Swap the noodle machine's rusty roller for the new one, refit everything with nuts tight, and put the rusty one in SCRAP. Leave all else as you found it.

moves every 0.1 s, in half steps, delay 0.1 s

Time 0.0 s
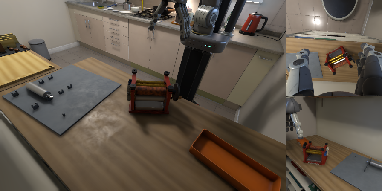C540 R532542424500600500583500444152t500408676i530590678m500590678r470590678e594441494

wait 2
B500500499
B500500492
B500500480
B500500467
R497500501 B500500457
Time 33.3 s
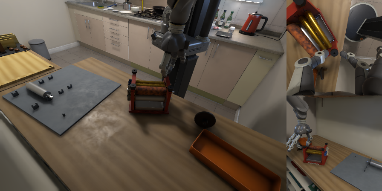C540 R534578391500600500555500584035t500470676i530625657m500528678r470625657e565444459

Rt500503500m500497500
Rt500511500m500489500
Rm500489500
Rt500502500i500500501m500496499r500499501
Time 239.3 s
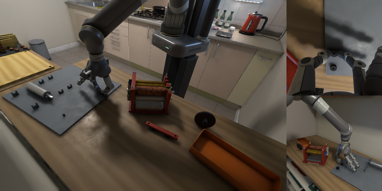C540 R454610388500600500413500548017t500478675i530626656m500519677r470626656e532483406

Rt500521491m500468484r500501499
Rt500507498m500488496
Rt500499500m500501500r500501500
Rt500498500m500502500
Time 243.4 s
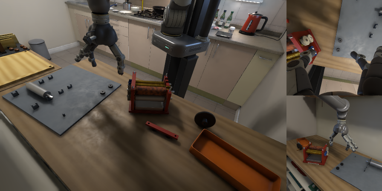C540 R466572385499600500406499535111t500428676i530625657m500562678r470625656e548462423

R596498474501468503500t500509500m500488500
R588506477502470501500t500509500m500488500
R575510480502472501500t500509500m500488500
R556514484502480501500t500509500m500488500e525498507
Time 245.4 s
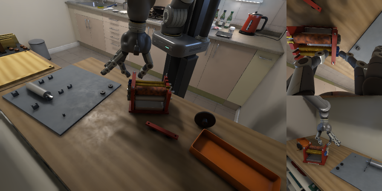C540 R495576377496600500400496501031t500471675i530622659m500525678r470620661e562457431

R500524500
R500518500r500504496
R499510502r500503497
Rr500503497
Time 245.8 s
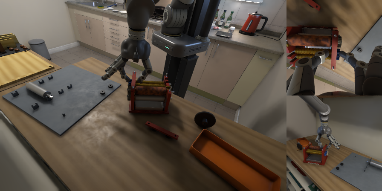C540 R495582377496600500400496501031t500471675i530622659m500526678r470620661e562459428

Rr500503497
R500500500r500503497
Rt500503500i500503497m500497500r500506494
Rt500504500m500496500
hold
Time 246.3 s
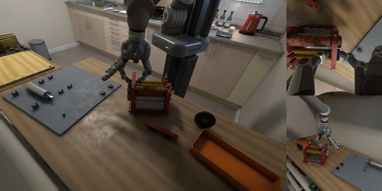C540 R495582377496600500400496501031t500472675i530622659m500526678r470618663e562459428

Rt500504500i500503497m500496500
Rt500504500m500496500
Rt500504500m500496500
Rt500504500m500496500
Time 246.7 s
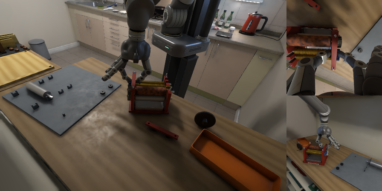C540 R495582377496600500400496501020t500477675i530621660m500520678r470619662e562459428

Rt500504500m500496500
Rt500504500m500496500
Rt500503499m500494498r500505495
Rt500513494i500500499m500478490r500502498
Rt500523489i500497503m500464480r500499501
Rt500526487i500494505m500460477r500495504
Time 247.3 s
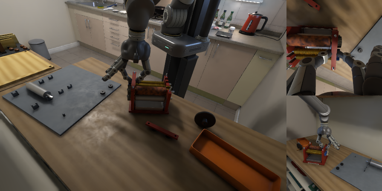C540 R495582377496600500400496501011t500481675i530619662m500516677r470618663e562459428

Rt500526487i500494505m500460477r500494504
Ri500493505r500494504
Rt500526487i500494504m500461477r500494504
Ri500496503r500492505
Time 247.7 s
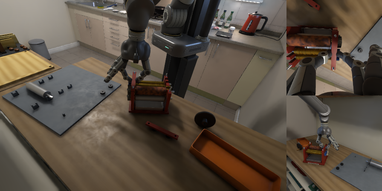C540 R495583377496600500400496501010t500482675i530611668m500515677r470611668e562459428

R500496500i500495503r500492505
R500486500
R500474500i500498501r500496502
R499466502i500497502
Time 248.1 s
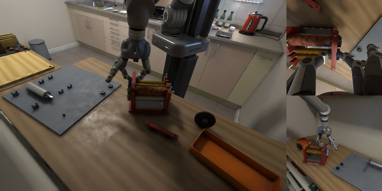C540 R495581377496600500400496501010t500482675i530605672m500515677r470603673e562459429

R494462504500502500500
R474462512500510500500i500497502r500497501
R450466523500520500500i500499500
R428476537500528500500i500501499r500497501
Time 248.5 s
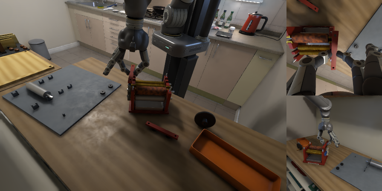C540 R491572379496600500400496506010t500482675i530603673m500515677r470599674e561456433

R411488545500534500500i500500499r500496502e468512479
R408504546500536500500i500497501e463522465
R411520545500534500500
R423546539500530500500i500494503
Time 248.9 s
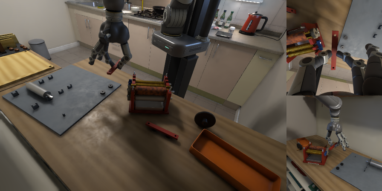C540 R471572388497600501405496532010t500482675i530601673m500515677r470595676e554458428

R437570533502524501500
R457588522501516503500i500495502
R476596513499510502500
R490592508e475546460
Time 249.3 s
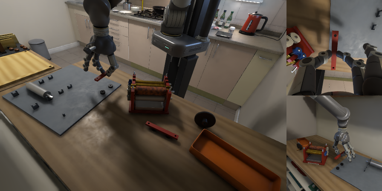C540 R459588394497600503412496547010t500482675i530596676m500515677r470595677e543467418

R497584503499502502500
R503564499
R502542501
R502528501
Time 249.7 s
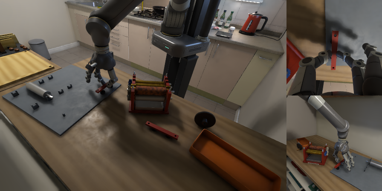C540 R458605395497600503413496548010t500482675i530595676m500515677r470595677e538476410

R502520501
R503512499
R500502500
hold
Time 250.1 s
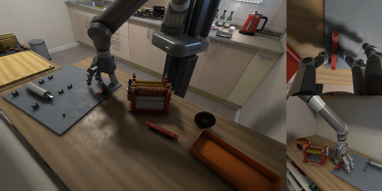C540 R458608395497600502413496548010t500482674i530595676m500515677r470595677e537478409

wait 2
Rt500525488m500462478
Rt500512496m500481492
Rt500499500m500499500
Rt500498500m500501500
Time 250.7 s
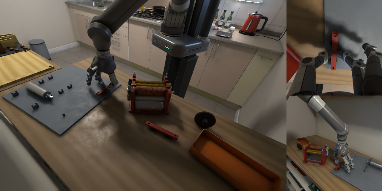C540 R458608395496600502413496548011t500481675i530595676m500516677r470595677e537478409

Rt500497500m500502500
Rt500497500m500503500
Rt500491500i500510495m500510500r500510495
Rt500483500i500519489m500519500r500517491
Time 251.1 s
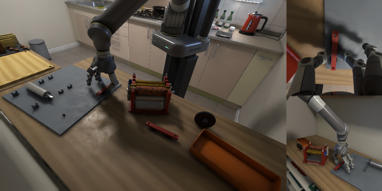C540 R458609395497600502413496548018t500478675i530595676m500519677r470595677e536478409

R500500500t500486501i500520488m500515501r500522486
Ri500519487r500519487
Ri500513491
Rt500498500i500508494m500501500r500508493
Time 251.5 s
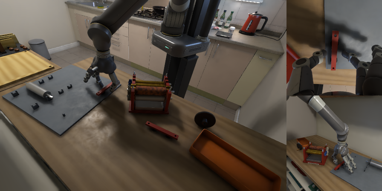C540 R458609395497600502413496548047t500464676i530618662m500535678r470619662e536479409

Ri500504497
R500490500r500503497
R500474500i500501499
R500448500
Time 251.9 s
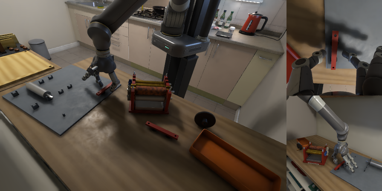C540 R458607395497600502413496548049t500463676i530624657m500535678r470624657e537478409

R503426499500498500500
R506410496503490499500i500502498
R511402490505480498500
R522404477511460496500e526464534
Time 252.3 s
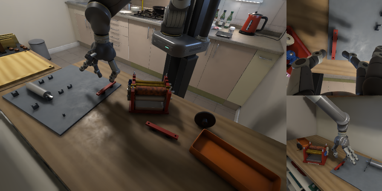C540 R459590395496600503410496543050t500462676i530623659m500535678r470624657e541470415

R533412467516436494500e523470531
R542430456518416490500e513478524
R550454448520404485500
R553476447522400481500
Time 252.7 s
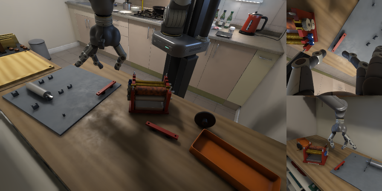C540 R467572387497599512400498491050t500462676i530623659m500535678r470624657e546462423

R554492445523400480500
R553500447521402474500
R553504447520404472500e488526473
R550508448518408471500e491530467
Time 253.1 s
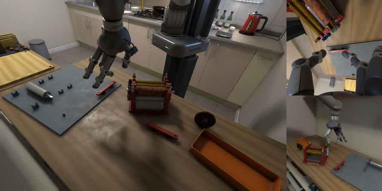C540 R479570375499596527436520426050t500462676i530623659m500535678r470624657e544464422

R550514453517416468500e486532467
R538520465513434473500
R523524478508456482500
R512518488505478489500
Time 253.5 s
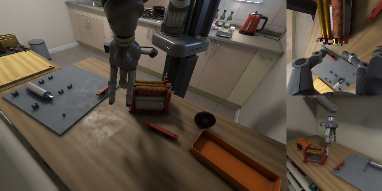C540 R488574366500593538493538408050t500462676i530623659m500535678r470624657e542470415

hold
R500500500
hold
R500500500500500500500
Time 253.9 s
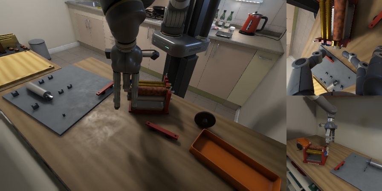C540 R490575365501592539499539408050t500462676i530623659m500535678r470624657e541473413

hold
hold
hold
R500510504
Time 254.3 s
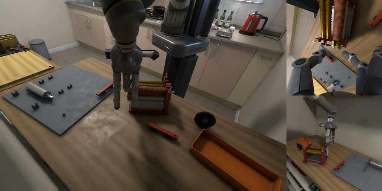C540 R490575365501592539499539408050t500462676i530623659m500535678r470624657e541473413

R499522506
R501536507
R500544509
R500544509
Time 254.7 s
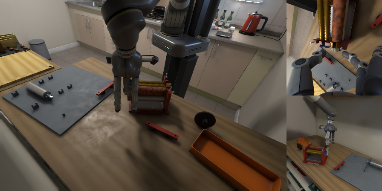C540 R490581366501592540499540408050t500462676i530623659m500535678r470624657e540474412

R498536508497498501500
R500528509
R501518507
R500510504
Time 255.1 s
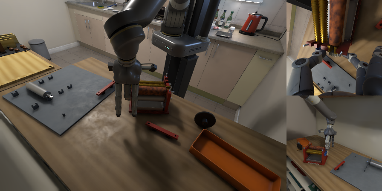C540 R490589368500592539500539408050t500462676i530623659m500535678r470624657e540476411

R499502502500500500500
R500500500
hold
Rt500504500i500502498m500496500
Rt500512500m500488500
Rm500488500
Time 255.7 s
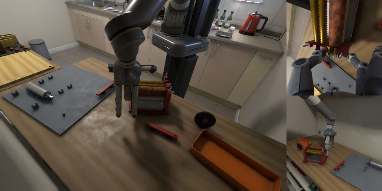C540 R490590368500592539500539408049t500463676i530623659m500535678r470624657e540476410

Rt500512500m500488500
Rt500501499m500496498
Rt500511496i500499500m500479492r500496504
Rt500521491i500496503m500464483r500493506
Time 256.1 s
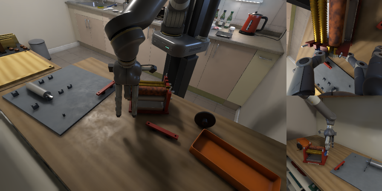C540 R490590368500592539500539408033t500471676i530622659m500528679r470624657e540476410

Rt500528488i500493505m500457478
Ri500494504r500492506
Rt500528488i500496503m500457478r500492506
Ri500499501r500492506
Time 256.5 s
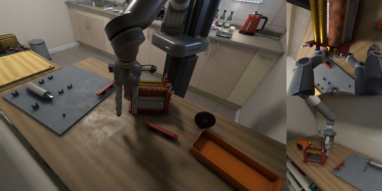C540 R490590368500592539500539408030t500473675i530610669m500526678r470617663e540476410

Rr500492505
Ri500501499r500492505
Rt500527489r500492505
Rr500492505
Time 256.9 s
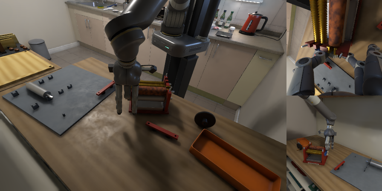C540 R490590368500592539500539408030t500473675i530608670m500526678r470607670e540476410

R500496500i500497502
Ri500495503
hold
hold
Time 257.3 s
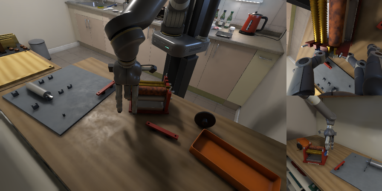C540 R490590368500592539500539408030t500473675i530606671m500526678r470600675e540476410

R493498501
R488498501i500498501
R485498500
R484498501
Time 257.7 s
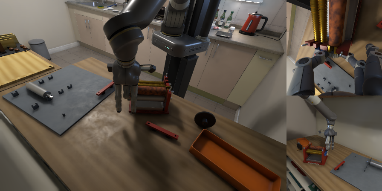C540 R489590368500592539500539408030t500473675i530603673m500526678r470599675e539476410

R482498501
R482498501i500498501
R482498501
R484498501
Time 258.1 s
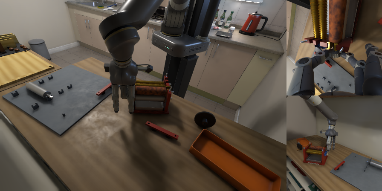C540 R486590368500592539500539408030t500473675i530602674m500526678r470599675e538477410

R488498501
hold
hold
hold
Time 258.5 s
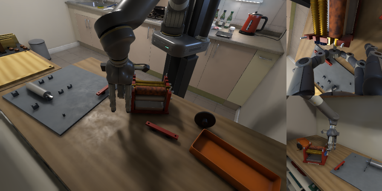C540 R483589368500592539500539408030t500473675i530600674m500526678r470599675e536477410

hold
hold
hold
R495488497497504503500
R485480493491510505500
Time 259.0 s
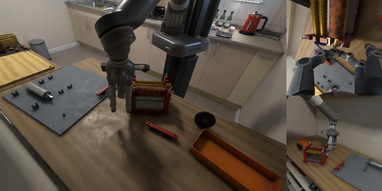C540 R483589368500592539499539408030t500473675i530600674m500526678r470599675e536477410

R474480486481520507500e498484514
R459488479472530509500e494482517
R450498475467536509500
R446508473465538508500
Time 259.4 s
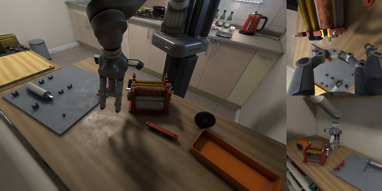C540 R476586364500597523480523405030t500473675i530600674m500526678r470599675e536474413

R450536475466536506500
R455564477469532506500
R469582486479522503500
R484582492488512501500
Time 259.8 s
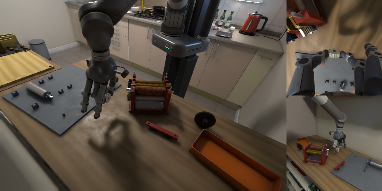C540 R466596358499600501456500410030t500473675i530600674m500526678r470599675e530474414

R495566496494506499500
R500546500
R502530501
R500522500
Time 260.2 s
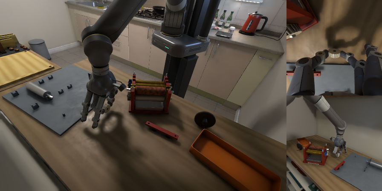C540 R465609358499600497452497412030t500473675i530600674m500526678r470599675e526480411

R500512500
hold
hold
hold
R500500500
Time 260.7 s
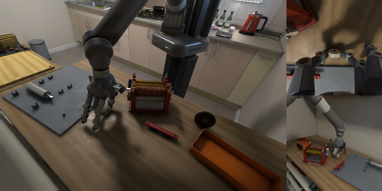C540 R465611358499600497452497412030t500473675i530600674m500526678r470599675e525481410

R500502500
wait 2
Rt500514496m500476492
Rt500501500m500499500
Rt500498500m500501500
Rt500497500m500502500
Rt500497500m500503500
Rt500492500i500507496m500508500r500507496
